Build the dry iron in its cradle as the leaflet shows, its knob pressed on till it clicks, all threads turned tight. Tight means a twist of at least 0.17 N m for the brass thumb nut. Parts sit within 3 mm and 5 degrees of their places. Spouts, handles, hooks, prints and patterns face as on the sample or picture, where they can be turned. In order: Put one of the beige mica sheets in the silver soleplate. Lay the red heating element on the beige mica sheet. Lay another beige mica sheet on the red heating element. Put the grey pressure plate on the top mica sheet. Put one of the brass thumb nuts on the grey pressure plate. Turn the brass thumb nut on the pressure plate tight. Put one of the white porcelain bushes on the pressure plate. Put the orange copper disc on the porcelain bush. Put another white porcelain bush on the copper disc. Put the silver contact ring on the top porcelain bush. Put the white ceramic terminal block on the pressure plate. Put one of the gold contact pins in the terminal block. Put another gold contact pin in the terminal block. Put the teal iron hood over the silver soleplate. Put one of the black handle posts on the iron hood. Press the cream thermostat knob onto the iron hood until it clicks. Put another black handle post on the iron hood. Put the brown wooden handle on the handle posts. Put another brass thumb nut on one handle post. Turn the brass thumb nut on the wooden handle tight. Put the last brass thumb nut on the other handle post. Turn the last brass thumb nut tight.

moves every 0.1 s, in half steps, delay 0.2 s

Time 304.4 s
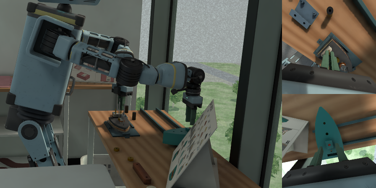C512 R566621666500600500472500596040e496561634 L485628734500600502570501429004e475553807

hold
hold
hold
R501520502 L500500500500500500510
R501538502 L500500500500500500509
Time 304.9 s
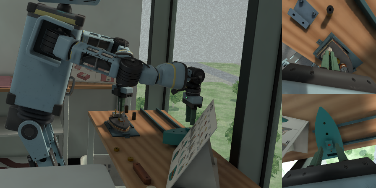C512 R566621666500600500472500596040e496561634 L485630734500600502570501429004e475554807

R501542502
R500530500
R500514500
R500504500
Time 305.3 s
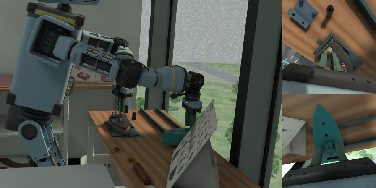C512 R566627667500600500472500596040e495563637 L485630734500600502570501429013e475554807

hold
R500500500500500500470
hold
hold
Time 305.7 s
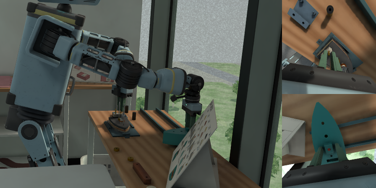C512 R566629667500600500471500596040e495564637 L485630734500600502570501429013e475554807

hold
hold
hold
hold
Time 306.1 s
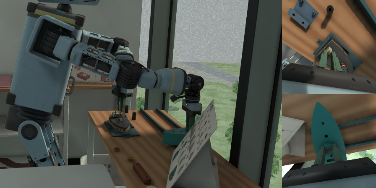C512 R566629667500600500471500596024e495564637 L485630734500600502570501429013e475554807

R500496500 L500494500
R498474501500496500500 L500472500
R493446504500490500500 L500444500
R477430515500478500500e500474463 L500424500e504450507
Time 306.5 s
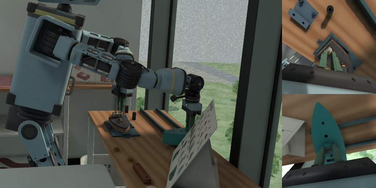C512 R566629667500600500471500596024e495564637 L485629734500600502570501429013e475554807

R460432526500468500500e496478457 L501416502500500500504
R445438534500466500500e495486460 L512420513
R439446540501466502500e495492466 L528436527500500500511
R433454544499464502500e495494474 L551466548
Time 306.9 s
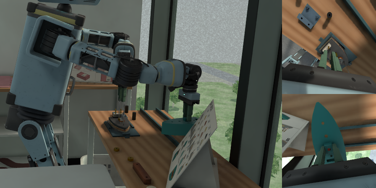C512 R561616670500600500457500590024e495560630 L486614734500600501571501429017e476544808

R430456547499464502500 L570494563501500502506
R427458550500464500500 L576512570
R424464548500464500500 L576524570
R422468549501464502500 L571534567
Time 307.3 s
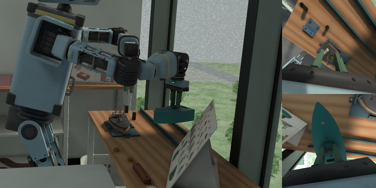C512 R547605679500600499435501576024e494558624 L496606744499600501571501429034e473539815

R423468551501464502500e505482503 L565542561
R423470553501466502500e510470506 L545544543499502498500
R423472553501466502500e511466511 L525538524
R421476551501464502500e511468518 L509522510
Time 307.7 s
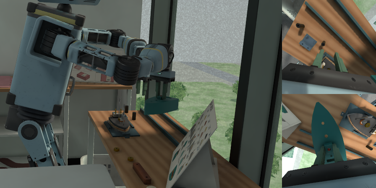C512 R530598689500600500417501555024e494557622 L512613759498600501571502429034e470543820

R421476551500464500500e511476524 L503506503
R423482551500464500500e511486530
R425484550501464502500e514474534
R428486547501464502500e512472536
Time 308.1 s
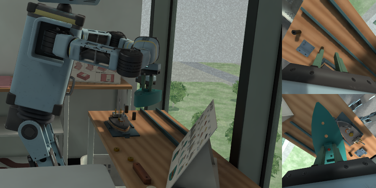C512 R513592700501600500405501531024e496550626 L515618762499600501570501428034e469546820

R430490545500464500500e510486543
R433496544500466500500e509498545
R439502540500466500500e506502544
R450512535500464500500
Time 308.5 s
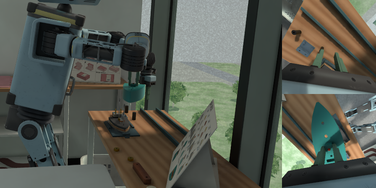C512 R497590711500600500400500504024e498546634 L515618762499600501570501429034e469546821

R461524525501466502500
R479554512501480502500
R493576504500492500500
R500570500
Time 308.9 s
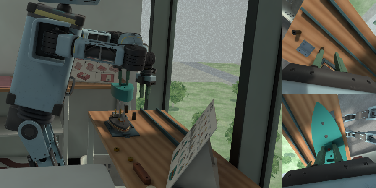C512 R486593718500600500402500478024e499548642 L515618762499600501570501429034e469546820

R502548499
R500522500
R500506500
hold
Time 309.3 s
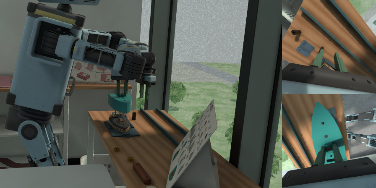C512 R485607719500600500403500474024e498556642 L515618762499600501570501429034e469546820

hold
R499500498
R499502498
R499504498
R500508500
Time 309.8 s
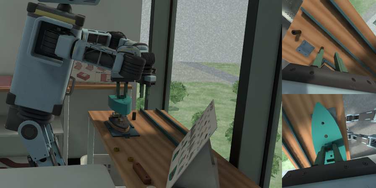C512 R485608719500600500403500475024e498556642 L515618762499600501570501429034e469546820

R500510500
hold
hold
hold
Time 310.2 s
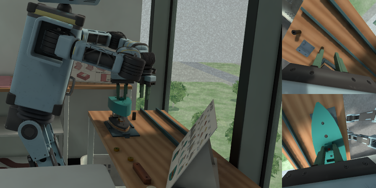C512 R485610719500600500403500475024e497558642 L515618762499600501570501429034e469546820

R500524500
R500552500
R499568498
R502568499
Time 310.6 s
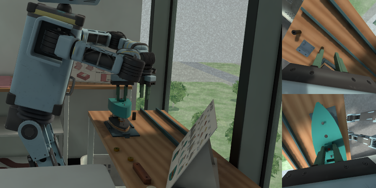C512 R485614719500600500403500474024e497559642 L515618762499600501570501429034e469546820

R500554500
R498536501e496512501
R500516500
R500506500500500500510
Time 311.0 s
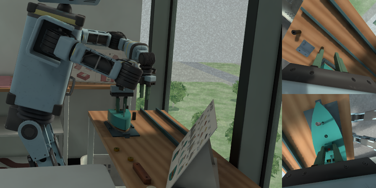C512 R485627719500600500403500474024e495566642 L515618762499600501570501429034e469546820

R500500500500500500508
hold
hold
hold
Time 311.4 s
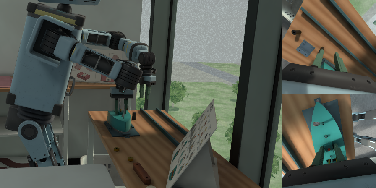C512 R485629719500600500403500474032e495567642 L515618762499600501570501429034e469546820

hold
R500472500 L478506496
R501442498 L457516494
R504422484 L447540496e489512513
R505416467 L449562496
R512428440 L465560495
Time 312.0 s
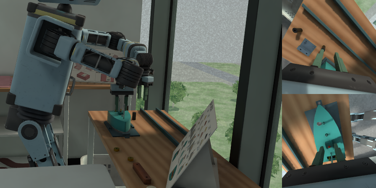C512 R485622718500600500403500475032e496564641 L510620761499600501570501429034e468547822

R516446418500500500504 L484544496
R521464405 L495524497
R522476400e472472400
R521486398e462474401
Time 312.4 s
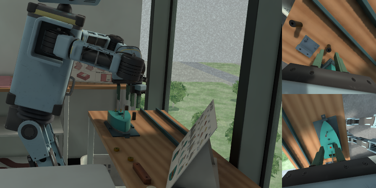C512 R488607706500600500403501475033e496555629 L502631761499600501570501429034e466552823

R521492398
R521498398
R521502398498500501505
R521504398
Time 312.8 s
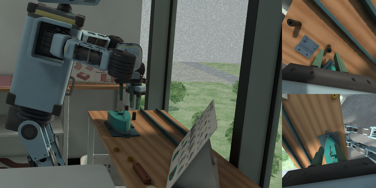C512 R493603684500600501403501475036e487550606 L502632761500600501570501428034e466552823

R521508398
R521510398
R523512398
R523514398
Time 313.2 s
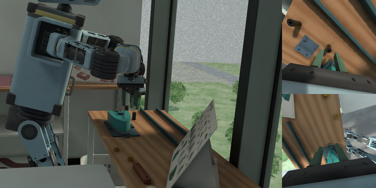C512 R497604661500600500403500474041e473548588 L502632761499600501570501428034e466552823

R521516398
R521516398
R522518400
R521520398
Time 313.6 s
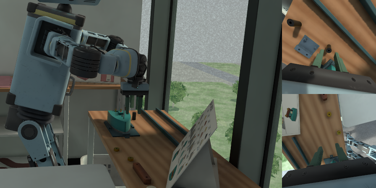C512 R502607639500600500403500474041e457545576 L502632761499600501570501428034e466552823

R522522400500500500507
R522522400
R522524400
R522526400
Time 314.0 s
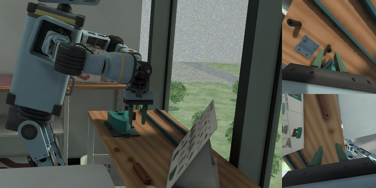C512 R507612617500600500403500474043e446543571 L502632761499600501570501428034e466552823

R520526401
R520528403
R522530402
R522532402
